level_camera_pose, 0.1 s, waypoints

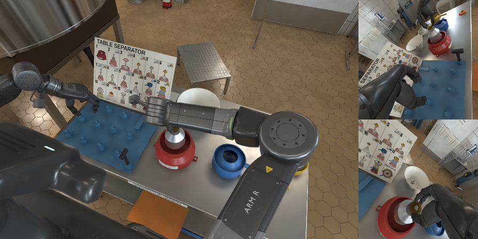R -12 619 446, -1 100 0, 50 1 86, 27, tips 14 25 124, 24 67 126, 6 67 125, -10 43 56, -22 42 51. L -350 616 511, 0 100 1, -92 0 -38, 42, tips 15 -18 125, 23 -75 126, 6 -75 125, -10 -40 66, -22 -39 59. Base. Camera 810, 1 79 61, 100 -1 0
R497655362499600500550501586027t500500500i500500500m500500500r500500500l500500500 L413654378500600501408500462042t500500500i500500500m500500500r500500500l500500500 B500500500

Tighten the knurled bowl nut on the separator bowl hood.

R497654362500600500586500551012t504510498i499493498m500496499l501498502 Lt500500499r500499500l501500499 B500501500
